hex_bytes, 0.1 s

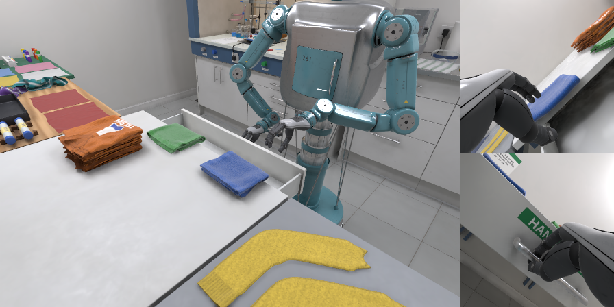R 65 657 1070, -48 74 -46, -54 -67 -51, 0, tips 15 44 123, 21 53 124, 2 49 125. L 160 488 812, -50 81 -32, 68 59 43, 62, tips 15 -8 124, 21 -85 125, 4 -85 125. Base. Camera 1364, 0 54 84, 100 0 0

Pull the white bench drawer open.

800800800800800800FFF8008008008008008008008008008008008008008008005AE800800800800800800800800800800800800
